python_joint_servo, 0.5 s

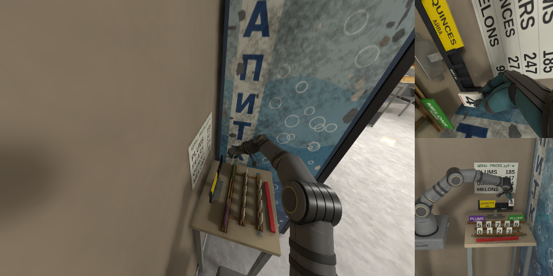R joints -3 40 12 69 39 47 -111, 618 209 183, 44 6 -89, -4 100 5, 2, tips 13 31 104, 18 46 105, 3 45 105. Torso joints 568. Base. Camera 25 184 708, 79 23 -57, 28 -96 0
arm.servo_j([-0.055, 0.704, 0.208, 1.198, 0.688, 0.828, -1.943])
arm.gripper.move(0.002)
arm.move_thumb(0.013, 0.031, 0.104)
arm.move_index(0.018, 0.046, 0.105)
arm.move_middle(0.003, 0.045, 0.105)
torso.move(0.568)
base.move(0.000, 0.000, 0.000)

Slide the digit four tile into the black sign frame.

arm.servo_j([-0.193, 0.744, 0.203, 1.138, 0.637, 0.742, -1.821])
arm.gripper.move(0.000)
arm.move_thumb(0.013, 0.034, 0.104)
arm.move_index(0.017, 0.044, 0.104)
arm.move_middle(0.004, 0.044, 0.105)
